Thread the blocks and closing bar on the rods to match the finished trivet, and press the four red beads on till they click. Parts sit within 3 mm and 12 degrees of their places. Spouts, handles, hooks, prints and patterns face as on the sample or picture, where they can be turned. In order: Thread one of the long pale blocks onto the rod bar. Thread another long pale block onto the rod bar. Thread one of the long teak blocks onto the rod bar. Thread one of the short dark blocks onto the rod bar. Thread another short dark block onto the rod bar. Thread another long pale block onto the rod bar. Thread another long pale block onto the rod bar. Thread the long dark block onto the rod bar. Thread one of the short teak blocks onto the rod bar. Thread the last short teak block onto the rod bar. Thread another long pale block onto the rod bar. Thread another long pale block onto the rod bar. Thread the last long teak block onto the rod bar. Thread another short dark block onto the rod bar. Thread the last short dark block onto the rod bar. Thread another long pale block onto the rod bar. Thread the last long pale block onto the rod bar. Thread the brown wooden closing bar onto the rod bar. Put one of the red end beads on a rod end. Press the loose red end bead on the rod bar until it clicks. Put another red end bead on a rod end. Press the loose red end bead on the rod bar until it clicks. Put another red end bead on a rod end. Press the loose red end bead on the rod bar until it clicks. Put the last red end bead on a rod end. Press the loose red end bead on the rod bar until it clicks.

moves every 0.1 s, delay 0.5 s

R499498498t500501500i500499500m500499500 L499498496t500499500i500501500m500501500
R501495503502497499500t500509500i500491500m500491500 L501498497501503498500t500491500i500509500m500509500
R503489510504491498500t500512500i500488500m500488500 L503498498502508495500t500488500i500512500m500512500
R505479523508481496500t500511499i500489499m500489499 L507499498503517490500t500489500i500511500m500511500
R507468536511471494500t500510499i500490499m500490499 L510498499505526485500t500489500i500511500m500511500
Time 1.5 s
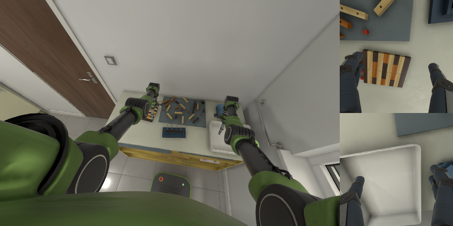C557 R604711360500600500520500598126t500425646i512574647m488574647e581625300 L466711392500600500480500402126t500575645i512426647m488426647e460616332

R506459544513461493500t500511500i500489500m500489500 L513496497507534481500t500489500i500511500m500511500
R503454545514453492500t500512500i500488500m500488500 L514492495508539480500t500489500i500511500m500511500
R496455539512449493500t500512500i500488500m500488500 L514487490510543480500t500489500i500511500m500511500
R489458529510447493500t500512500i500488500m500488500 L514482486511546481500t500489500i500511500m500511500
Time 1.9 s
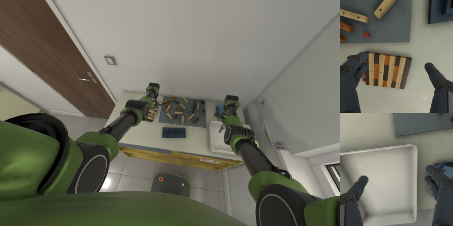C557 R605708364501600504510496599108t500437646i512562647m488562647e580626300 L468711392506600501471503404109t500564646i512438647m488438647e459620329

R481461517507447494500t500512500i500488500m500488500 L513477480513547483500t500489500i500511500m500511500
R474464505505446495500t500512500i500488500m500488500 L512473476514548485500t500489500i500511500m500511500
R466466494504446496500t500512500i500488500m500488500 L511469472516549487500t500489500i500512500m500512500
R461468485503446496500t500512500i500488500m500488500 L509466469517550490500t500488500i500512500m500512500
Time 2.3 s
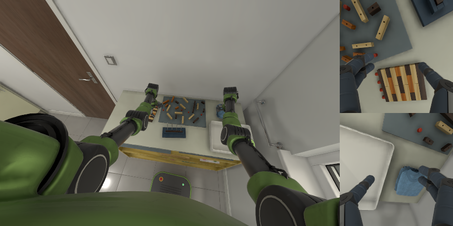C557 R606693380502598522457481588080t500451645i512548647m488548647e576627299 L474709392530595503435522427082t500550646i512451647m488451647e458631319

R458469478503446495500t500507499i500494499m500494499 L508463467519550492500t500496499i500503499m500503499
R458468474504446493500t500503500i500497500m500497500 L506462465520549495500t500487497i500510498m500510498
R459469473505448491500t500506499i500496499m500496499 L505460463521548497500t500497499i500502499m500502499
R462470472506452490500t500514496i500489498m500489498 L504459462523548499500t500489497i500509498m500509498
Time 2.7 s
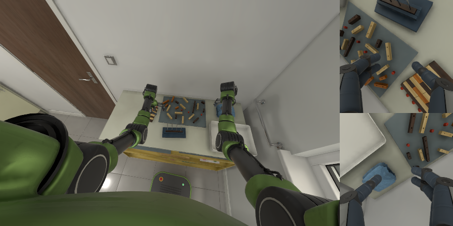C557 R598680385491596527411480541052t500465646i512534647m488534647e570635292 L478700384547588495413545479056t500537646i512464647m488464647e456642304

R469474476506460490500t500503500i500497500m500497500 L503457461524548501500t500501501i500501501m500501501
R478480481505470492500t500496501i500502501m500502501 L502457460526547503500t500494499i500505500m500505500
R486488488504481495500 L501457461526544505500t500503501i500498501m500498501
R494494493t500496501 L500458463525541507500t500503502
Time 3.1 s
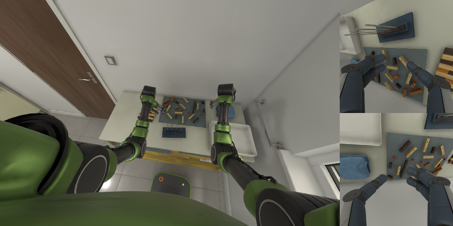C557 R583669377482596522404487477037t500473645i512527646m488527646e565644280 L481687373548587487424548543035t500525644i512473646m488473646e455650289

R498498497 L500464468522533507500t500505502
L500472476517525505500
L500483484511515503500t500501500
hold
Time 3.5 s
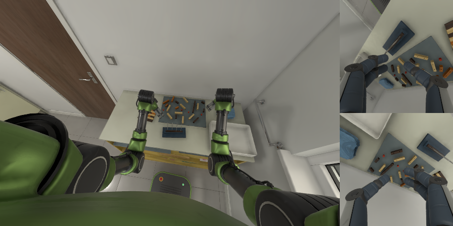C557 R574661370483596522420500440032t500475645i512524646m488524646e562649272 L482672359537592490462525589028t500522644i512477646m488477646e454655273

hold
L500499499500501500500
hold
hold
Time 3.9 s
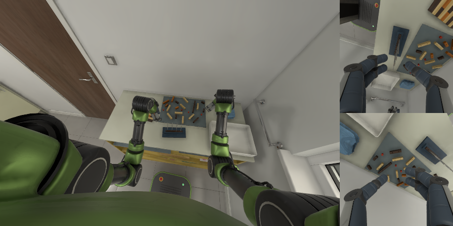C557 R573661370483596522422500438034t500474645i512525646m488525646e562649271 L482661351528596501493501600035t500527646i512475646m488475646e452656263

hold
hold
hold
R500499498 L499499498
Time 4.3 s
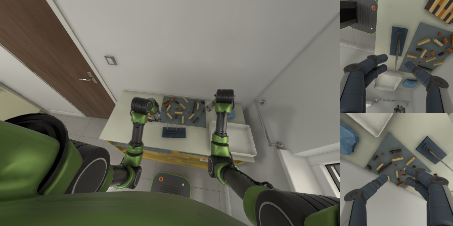C557 R573661370483596522422500438034t500474645i512525646m488525646e562649271 L482661350527596502496500600035t500527646i512475646m488475646e452656262

hold
R500499498
L500499498
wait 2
R489505501498505499500
R477512504496511498500
R460522509494519496500
R448529513492526495500
R440533515490530495500
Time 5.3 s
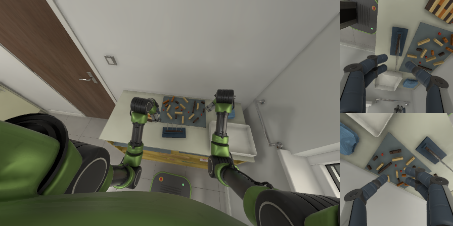C557 R573661370483596522422500438034t500474645i512525646m488525646e562649271 L482660350528596501496500600035t500527646i512475646m488475646e452656262

R437534516489532496500
R438535516489532497500
R442533515489531498500
R453527512491525499500
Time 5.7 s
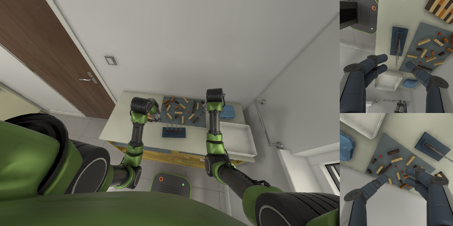C557 R562668373490598518411499455034t500474645i512525646m488525646e556647275 L482660350527596501496500600035t500527646i512475646m488475646e451656262

R465520507493519500500
R481512503496511501500
hold
R499500498
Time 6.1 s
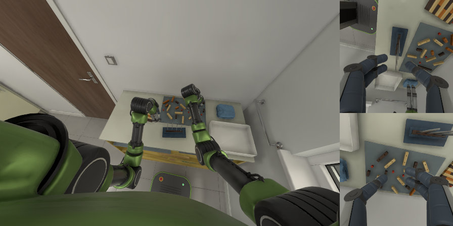C557 R540680378500600506400500492034t500474645i512525646m488525646e544637290 L482661350527596501496500600035t500527646i512475646m488475646e452656262

R501499498
hold
hold
hold
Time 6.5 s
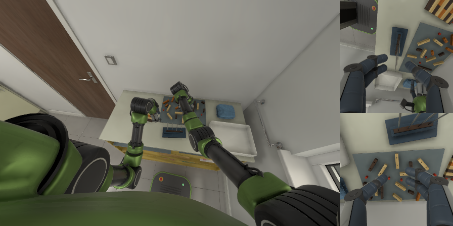C557 R531686380501600499400501510034t500474645i512525646m488525646e539628299 L482661349528596501496500600035t500527646i512475646m488475646e452656261

R501499499
hold
R502499499
hold
R501499499
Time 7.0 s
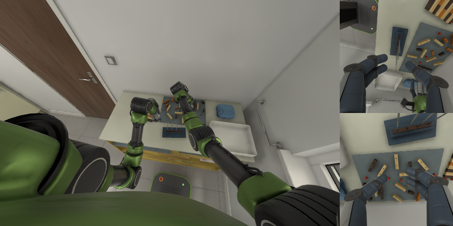C557 R531686380500600499400500510034t500474645i512525646m488525646e539628299 L482661349528596501496500600035t500527646i512475646m488475646e452656261

hold
hold
R500500499 L501501499
R500505498e500505501 L501505499e500506502
R501511498e500512501 L501512498e500513502
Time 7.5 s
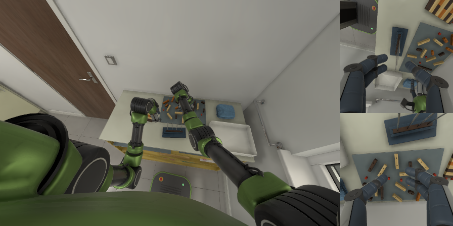C557 R531686380500600499400500510034t500474645i512525646m488525646e539627299 L482661349528596501496500600035t500527646i512475646m488475646e452656261

R501519498e500520501 L500519498e501521502
R501525499e500523501 L500525499e500524501
R501531499e500524502 L501531499e500526498
R500531499e500524501 L501531499e500526498
R500528499e500524501 L501528498e500526500
R500525498e500525501 L500525498e500526502
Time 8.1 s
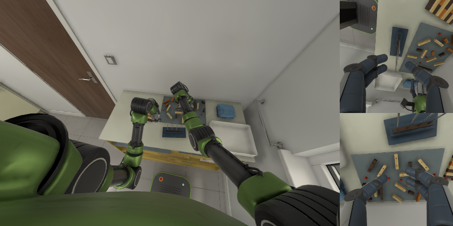C557 R531686380500600499400500510034t500474645i512525646m488525646e539629299 L482661349528596501496500600035t500527646i512475646m488475646e452657261

R501524498e500525501 L500524498e500526502
R501524498e500525501 L500525499e500526502
R501524499e500524501 L501525499e501526502
R501526499e500524501 L501526499e500526502
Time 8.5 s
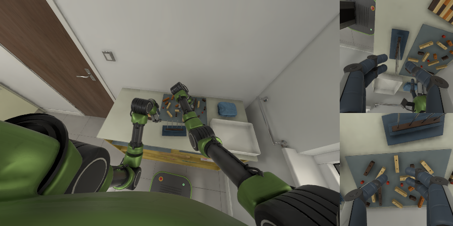C557 R531688380500600499400500510034t500474645i512525646m488525646e539629299 L482662349528596501496500600035t500527646i512475646m488475646e452657260

R501525499e500524501 L501524499e501526502
R501524499e500524501 L501524499e501525502
R500524499e500524501 L501524498e500525502
R500525498e500524501 L500525498e500525501
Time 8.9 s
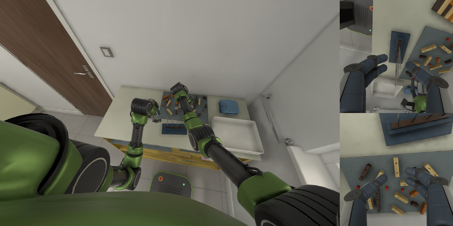C557 R531688380500600499400500510034t500474645i512525646m488525646e539629299 L482662349528596501496500600035t500527646i512475646m488475646e451657260

R500523498e500524501 L500523498e501525502
R501518499e500524501 L500518499e501525506
R501511499e500518501 L501511499e501518506
hold
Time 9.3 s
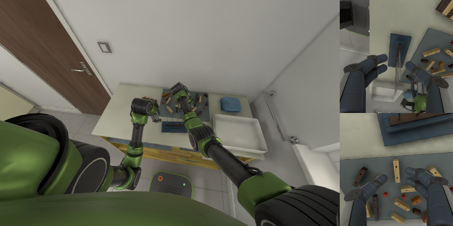C557 R531688380500600499400500510034t500474645i512525646m488525646e539629299 L482662350528596501496500600035t500527646i512475646m488475646e452657261

L501501499
hold
hold
hold
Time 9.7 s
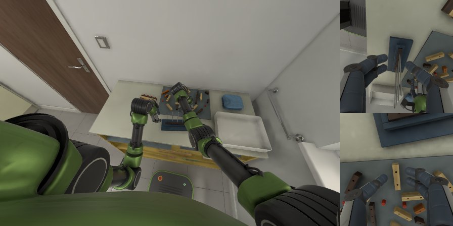C557 R531686380500600499400500510034t500474645i512525646m488525646e539628299 L482661349528596501496500600035t500527646i512475646m488475646e452657261

hold
R500507499t500505500i500495500m500495500
R500514499501500500500
R500518499t500505500i500495500m500495500
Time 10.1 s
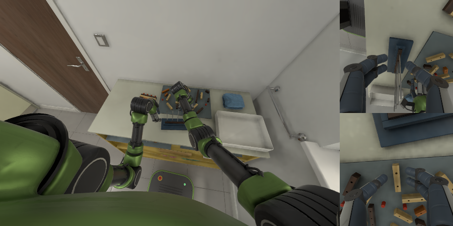C557 R531686380500600499400500510034t500474645i512525646m488525646e539627299 L482660349528596501496500600035t500527646i512475646m488475646e452656262

R501516499t500505500i500495500m500495500
R501510499t500505500i500495500m500495500
R501506499t500505500i500495500m500495500
Rt500505500i500495500m500495500
